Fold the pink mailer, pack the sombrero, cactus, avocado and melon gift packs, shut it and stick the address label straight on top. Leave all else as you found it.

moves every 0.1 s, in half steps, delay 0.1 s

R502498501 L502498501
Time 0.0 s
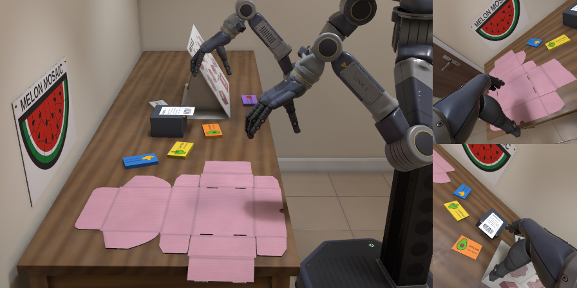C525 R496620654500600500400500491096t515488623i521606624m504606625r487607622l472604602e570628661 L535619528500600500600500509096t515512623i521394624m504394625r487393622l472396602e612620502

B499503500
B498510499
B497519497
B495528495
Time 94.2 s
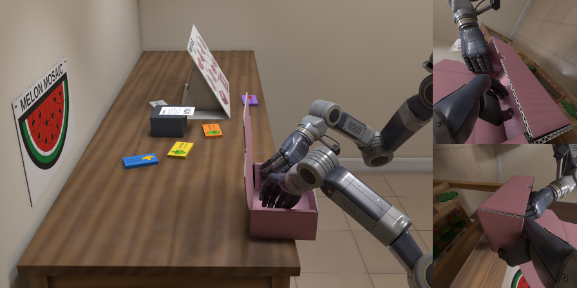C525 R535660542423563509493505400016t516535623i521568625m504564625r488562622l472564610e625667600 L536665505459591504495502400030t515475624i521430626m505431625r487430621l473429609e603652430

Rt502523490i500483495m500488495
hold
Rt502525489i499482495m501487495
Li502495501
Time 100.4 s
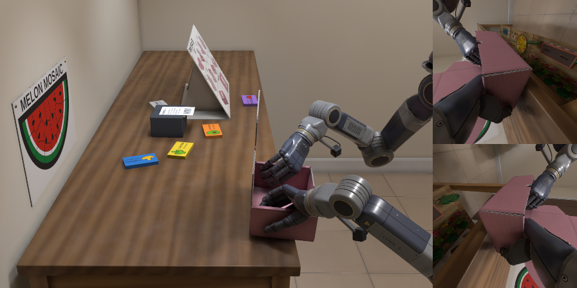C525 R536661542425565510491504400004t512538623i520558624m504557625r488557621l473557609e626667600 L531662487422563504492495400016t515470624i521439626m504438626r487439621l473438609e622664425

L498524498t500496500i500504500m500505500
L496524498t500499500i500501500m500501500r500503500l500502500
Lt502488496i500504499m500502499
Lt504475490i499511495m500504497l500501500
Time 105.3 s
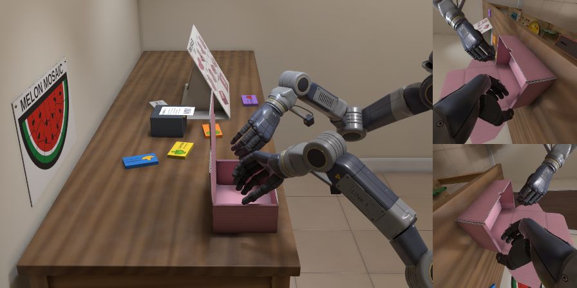C525 R519642550433574510485500401033t515523624i521571625m504570625r487571622l472573609e604646606 L518642491432573491514500401033t515477624i521429625m504429625r487428621l472427609e599645427

R518472506490526478500t500497500i500502500m500503500r500503500l500503500 L518472494510474476500t500503500i500498500m500498500r500498500l500497500
R518476506490526478500 L518476494510474476500l500498500
R518476506490526478500t500497500i500503500m500503500r500503500l500503500 L518476492510472478500t500503500i500498500m500498500r500498500l500498500
R516476506490526478500i500502500 L518476492510472478500
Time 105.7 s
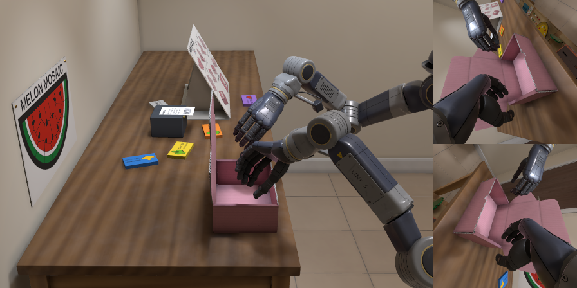C525 R523637551449585515465496406038t515520624i521573625m504574625r487574622l472576610e600641606 L522636489449585485534503406039t515480624i521427625m504427625r487426621l473424609e595640428

R514480506492524482500 L514480494510478480500l500499500
R508488502496512490500 L508490496
R504496500
L502498500500498500500
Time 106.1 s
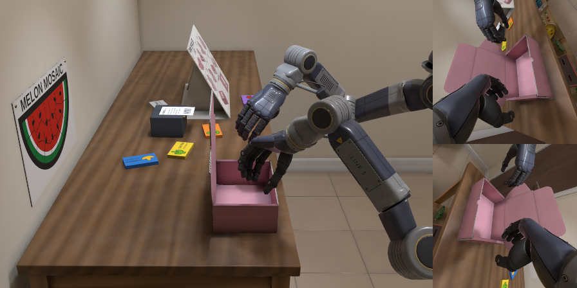C525 R526634552461591517453496412041t515519624i521575625m504575625r487576622l472578610e598638605 L525633488461590484546504411041t515482624i521425625m504425625r487425621l473423609e593637429

hold
hold
L502500500
hold
L504500498
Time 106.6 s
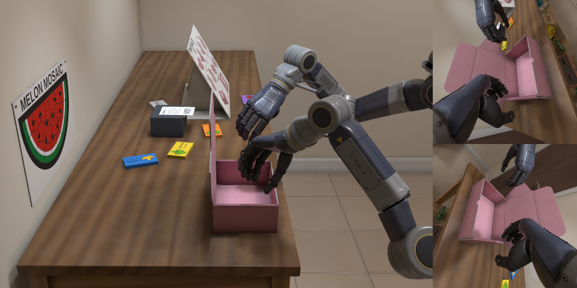C525 R526634552461591517453496412041t515519624i521575625m504575625r487576622l472578610e598638605 L525633488461591483547504412041t515482624i521425625m504425625r487425621l473423609e593637429

R504498498
hold
hold
hold
R532500524494514494500t500497500i500503500m500503500r500503500l500503500 L534500468506488494500t500503500i500497500m500497500r500497500l500497500
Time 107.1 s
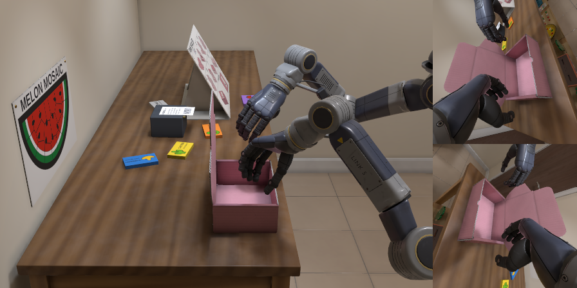C525 R526633552461591517453496412041t515519624i521575625m504575625r487576622l472578610e598638605 L525634488461591483547504412041t515482624i521425625m504425625r487425621l473423609e593637429

R564500548488526490500t500496500i500504500m500504500r500504500l500504500e538522532 L566500436512474488500t500504500i500495500m500495500r500495500l500496500
R578500558486530488500t500495500i500505500m500505500r500505500l500505500 L578500426514470488500t500505500i500494500m500495500r500494500l500495500
R578500558486532486500 L576500426514470488500
R574502556484532486500t500495500i500505500m500505500r500505500l500505500 L574502424514468486500t500505500i500495500m500495500r500495500l500497500e548526464
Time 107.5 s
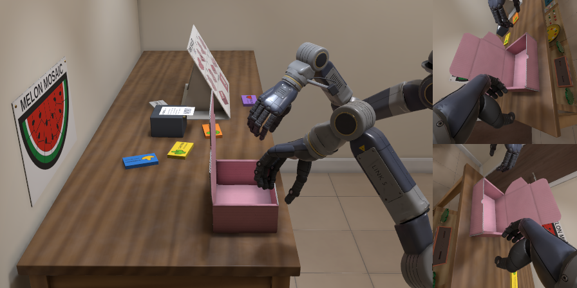C525 R539634562471594515437493423050t515514624i521579625m504580625r487580622l472582610e607644612 L539634475470594485562507422051t515486624i521420625m504420625r487419621l473418609e603645421

R572502556486530486500i500503500m500503500r500503500l500503500 L574502426514468486500i500497500m500497500r500497500l500497500e550520462
R574502558486530486500t500494500i500506500m500505500r500505500l500505500e550512532 L576502426514470486500t500506500i500495500m500494500r500495500l500494500e560508448
R576502558486530486500t500497500i500503500m500503500r500503500l500502500e564496552 L576502424514470484500t500503500i500498500m500497500r500498500l500496500e572492432
R576502558486530486500t500494500i500506500m500506500r500506500l501502500e578482562 L576502424514468484500t500506500i500495500m500494500r500495500e586482428
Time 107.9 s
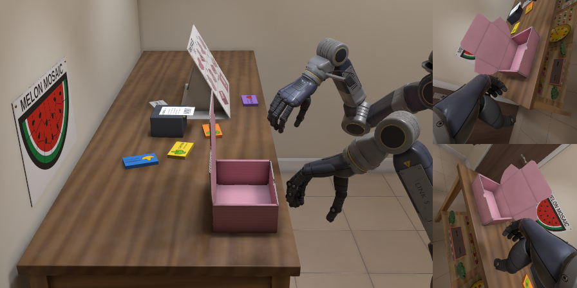C525 R556635574483598509420492440061t514509624i521585626m504585625r487585622l472588609e620647620 L555635459483598491579508439061t515491624i521415625m504415625r487415621l472412609e617647410

R574500558486530486500t501497500i500503500m500503500r500503500l501502499e590476562 L576500426514468486500t500503500i500497500m500497500r500497500l500498499e598478432
R574502558484530486500t501494500i500506500m500506500r500506500l500506498e598472556 L576502426514470486500t500506500i500494500m500494500r500494500l500495498e608476440
R570502552486528486500e598474544 L570502430514472486500l500496499e608476452
R544500532492518490500t500496500e560482524 L542500458508482492500l500499500e568482474
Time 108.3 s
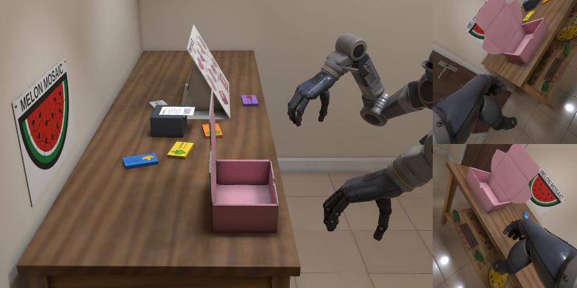C525 R572635587494600501408495461072t515504624i521590626m503590625r487591622l473591609e641642631 L572635443494600499592505461072t515496624i521410625m504409625r487409621l473408608e640642397

Re516494508 L514500486l500499500
L500502498500500498500
R498500500
hold
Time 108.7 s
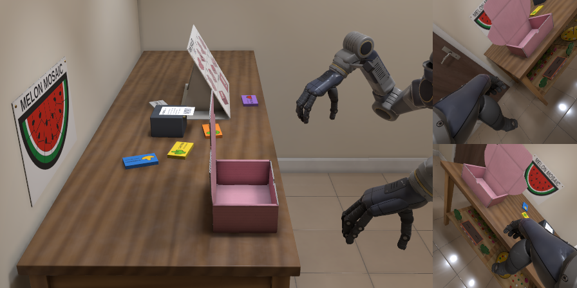C525 R575636589497600499406497466076t515501624i521592626m503592625r487593622l472594607e643641632 L575636439497600501594503466076t514498624i521408625m504408625r487408621l473407608e643641396

hold
R504498500 L504496500
hold
hold
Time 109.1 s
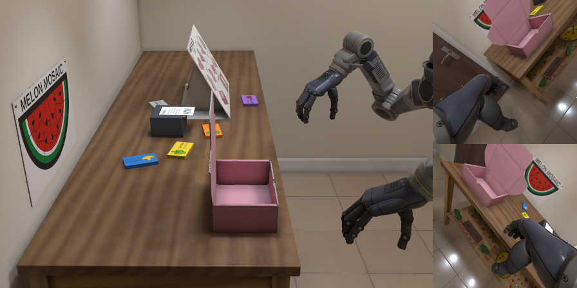C525 R576635589497600499406497466076t515501624i521592626m503592625r487593622l472594607e643641632 L576635439497600501594503466076t514498624i521408625m504408625r487408621l473406608e642641396

hold
R504498502 B501498500
B503492500
R502500502 B507484500
